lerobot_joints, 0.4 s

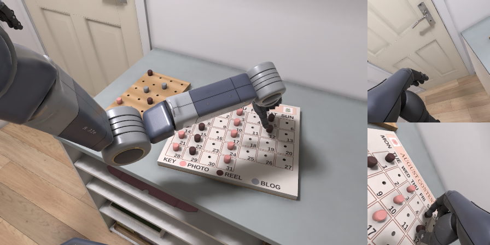R joints 31 35 29 64 12 -66 -74, 496 -570 825, 3 -29 -96, 99 11 0, 21, tips 15 21 124, 15 71 125, 7 42 67, -10 41 59, -22 40 54. L joints 4 31 -2 108 2 -103 -1, 514 206 1006, 0 0 -100, -100 0 0, 96, tips 15 12 123, 21 -106 124, 4 -106 125, -13 -107 122, -28 -104 102. Torso joints 619. Base. Camera -80 -486 1353, 69 18 -70, 23 -97 -3
{"right_j1.pos": 31.0, "right_j2.pos": 34.8, "right_j3.pos": 29.3, "right_j4.pos": 64.2, "right_j5.pos": 12.3, "right_j6.pos": -65.7, "right_j7.pos": -74.2, "right_grip.pos": 22, "right_thumb_x.pos": 14.8, "right_thumb_y.pos": 20.9, "right_thumb_z.pos": 124.1, "right_index_x.pos": 14.6, "right_index_y.pos": 70.8, "right_index_z.pos": 125.3, "right_middle_x.pos": 6.9, "right_middle_y.pos": 42.5, "right_middle_z.pos": 67.1, "right_ring_x.pos": -9.9, "right_ring_y.pos": 40.6, "right_ring_z.pos": 59.1, "right_little_x.pos": -21.9, "right_little_y.pos": 40.1, "right_little_z.pos": 53.5, "left_j1.pos": 3.8, "left_j2.pos": 31.5, "left_j3.pos": -1.9, "left_j4.pos": 108.2, "left_j5.pos": 2.2, "left_j6.pos": -102.6, "left_j7.pos": -0.7, "left_grip.pos": 100, "left_thumb_x.pos": 15.0, "left_thumb_y.pos": 12.0, "left_thumb_z.pos": 123.1, "left_index_x.pos": 21.1, "left_index_y.pos": -105.7, "left_index_z.pos": 124.2, "left_middle_x.pos": 4.0, "left_middle_y.pos": -106.2, "left_middle_z.pos": 125.3, "left_ring_x.pos": -12.6, "left_ring_y.pos": -106.9, "left_ring_z.pos": 121.5, "left_little_x.pos": -28.2, "left_little_y.pos": -104.4, "left_little_z.pos": 102.2, "t1.pos": 618.8, "forward.pos": 0.0, "left.pos": 0.0, "turn_left.pos": 0.0}

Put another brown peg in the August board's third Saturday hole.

{"right_j1.pos": 16.6, "right_j2.pos": 25.3, "right_j3.pos": 29.6, "right_j4.pos": 79.0, "right_j5.pos": 7.7, "right_j6.pos": -65.6, "right_j7.pos": -57.6, "right_grip.pos": 22, "right_thumb_x.pos": 14.9, "right_thumb_y.pos": 21.8, "right_thumb_z.pos": 124.2, "right_index_x.pos": 14.8, "right_index_y.pos": 71.0, "right_index_z.pos": 125.7, "right_middle_x.pos": 6.1, "right_middle_y.pos": 43.3, "right_middle_z.pos": 72.7, "right_ring_x.pos": -9.9, "right_ring_y.pos": 40.6, "right_ring_z.pos": 65.2, "right_little_x.pos": -21.4, "right_little_y.pos": 39.4, "right_little_z.pos": 57.6, "left_j1.pos": 3.8, "left_j2.pos": 31.3, "left_j3.pos": -1.9, "left_j4.pos": 108.2, "left_j5.pos": 2.2, "left_j6.pos": -102.5, "left_j7.pos": -0.7, "left_grip.pos": 100, "left_thumb_x.pos": 15.0, "left_thumb_y.pos": 12.0, "left_thumb_z.pos": 123.1, "left_index_x.pos": 21.1, "left_index_y.pos": -105.7, "left_index_z.pos": 124.2, "left_middle_x.pos": 4.0, "left_middle_y.pos": -106.2, "left_middle_z.pos": 125.3, "left_ring_x.pos": -12.6, "left_ring_y.pos": -106.9, "left_ring_z.pos": 121.5, "left_little_x.pos": -28.2, "left_little_y.pos": -104.4, "left_little_z.pos": 102.2, "t1.pos": 619.4, "forward.pos": -0.1, "left.pos": 0.0, "turn_left.pos": 0.0}
